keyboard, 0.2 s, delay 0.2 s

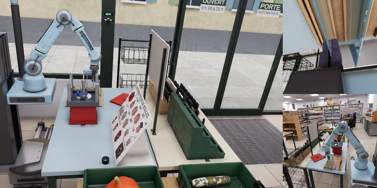R -297 717 1742, -4 100 -1, -98 -4 -17, 3. Base. Camera 1625, 4 42 91, 100 -9 0

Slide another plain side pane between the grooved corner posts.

> r43 x3
